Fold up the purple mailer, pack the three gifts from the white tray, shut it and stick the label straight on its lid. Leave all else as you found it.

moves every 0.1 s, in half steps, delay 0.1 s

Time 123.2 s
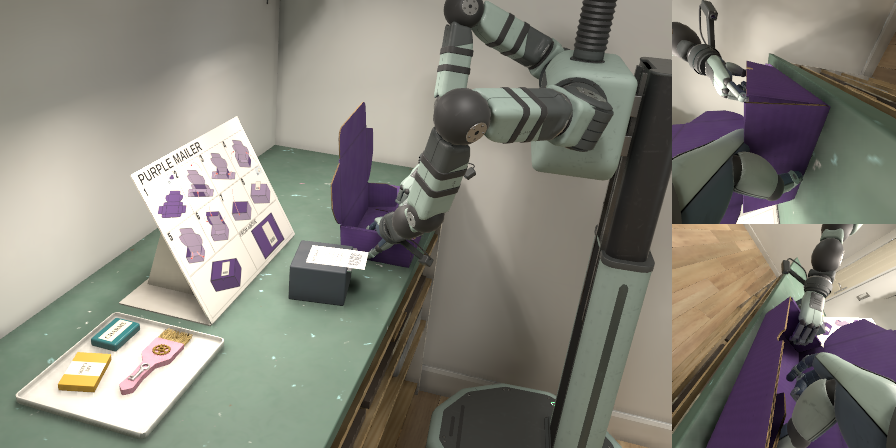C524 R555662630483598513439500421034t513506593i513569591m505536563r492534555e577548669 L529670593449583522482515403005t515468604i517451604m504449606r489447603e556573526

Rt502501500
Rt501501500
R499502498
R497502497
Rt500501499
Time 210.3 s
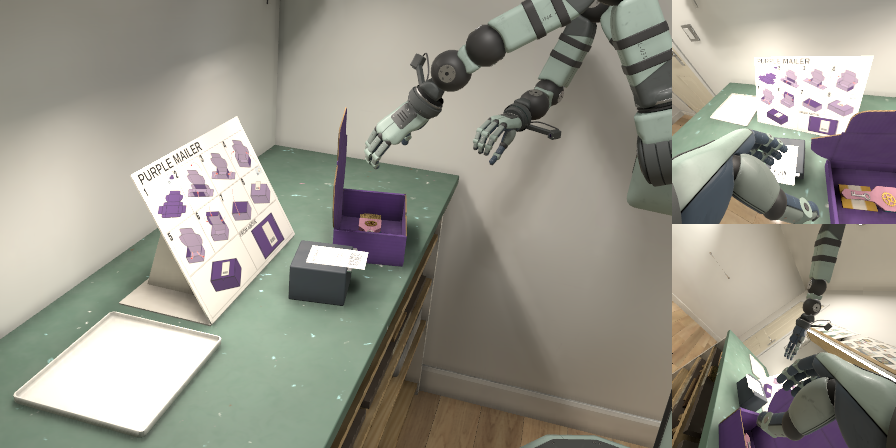C524 R590618615460580456451441436040t513513604i518565605m504565605r489566602e646538666 L532602566495582557581470550067t513501604i518422605m503421605r490421602e615517543

B522453568
B520456562
B518458559
B516462554
B514468546
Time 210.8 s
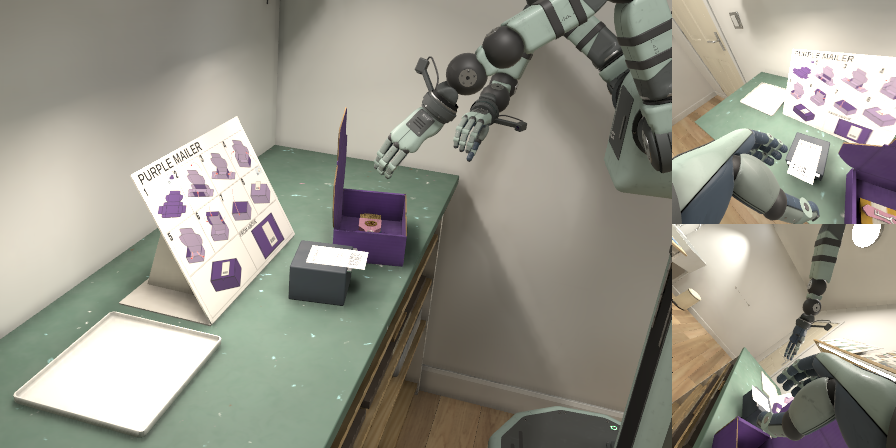C524 R579618618472580447469441426040t513513604i518565605m504565605r489566602e623538680 L535602556481582554566470569067t513501604i518422605m503421605r490421602e621516554

B512472540
B511475535
B508481527
B506486520
B503491512
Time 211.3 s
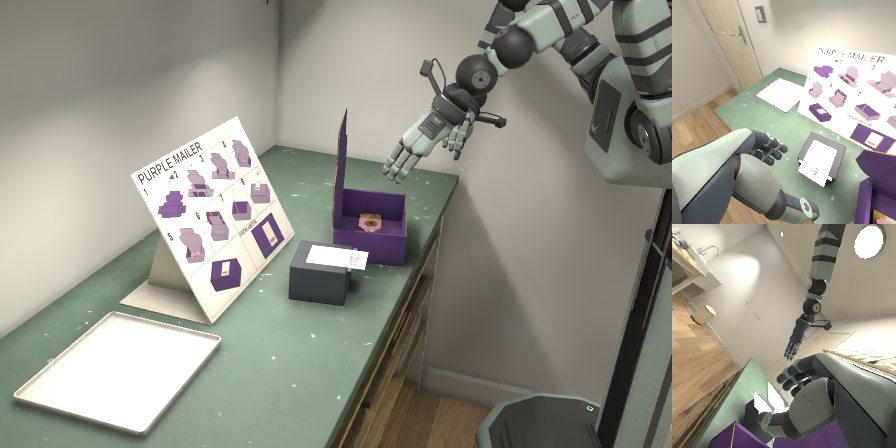C524 R574618618478580445477441423040t513513604i518565605m504565605r489566602e609538685 L537602552475582551558470576067t513501604i518422605m503421605r490421602e623516559

hold
hold
hold
hold
hold
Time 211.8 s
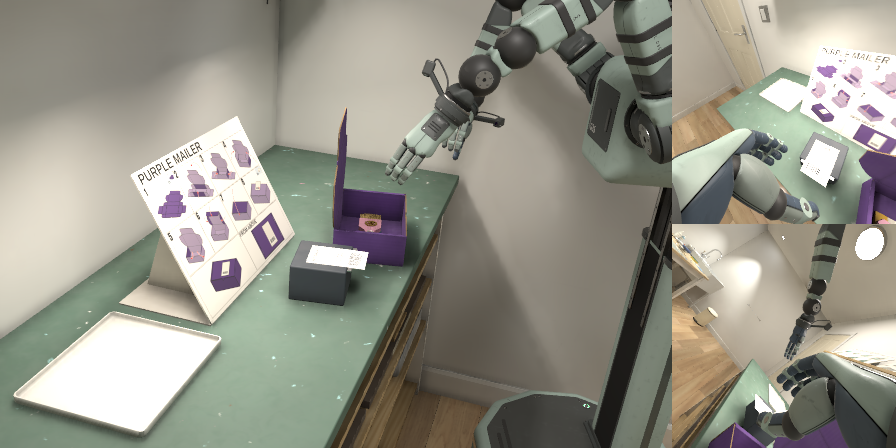C524 R574618617478581445478441423040t513513604i518565605m504565605r489566602e609538685 L538602551475582552557470576067t513501604i518422605m503421605r490421602e624516560

hold
hold
hold
hold
hold
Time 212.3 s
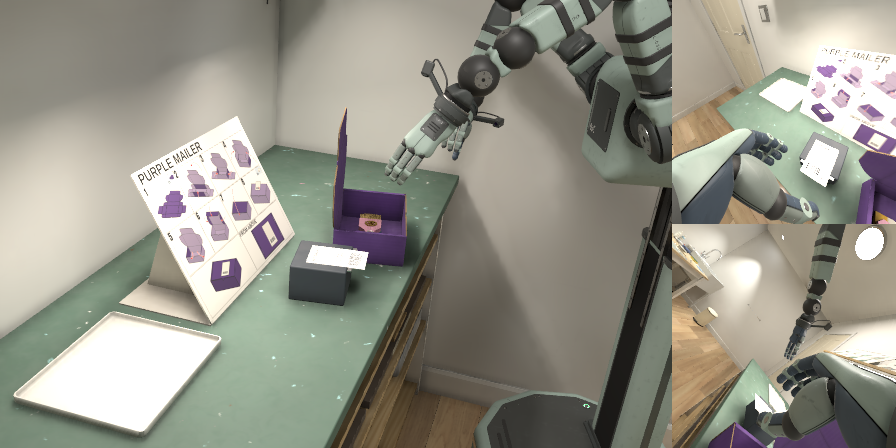C524 R574618617478580445478441423040t513513604i518565605m504565605r489566602e609538685 L538602551475582552557470576067t513501604i518422605m503421605r490421602e624516560

hold
R502504499 L502504499
R502514499e498518501 L502514499e496518499
R502526499e500530500 L502526499e498532501
R502536501e500540500 L502536501e498542501
R502544501e496546499 L502544501e494544500
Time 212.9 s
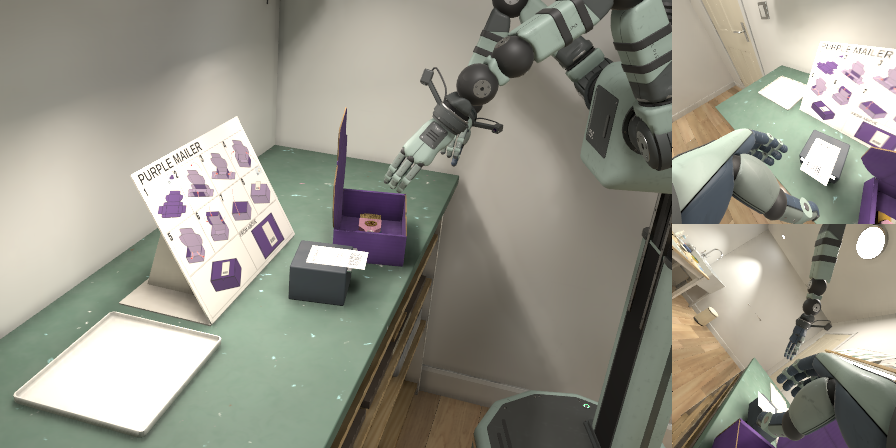C524 R574625617478580445478441423040t513513604i518565605m504565605r489566602e608543685 L537609551475582551557470576067t513501604i518422605m503421605r490421602e623522560

R502552499e492554500 L502552499e489548499
R502546499e494548500 L502546499e493546498
R502540499e498542501 L502540499e496542499
R504538499e498540501 L504538499e496540501
R504536499e500540500 L504536499e496540501
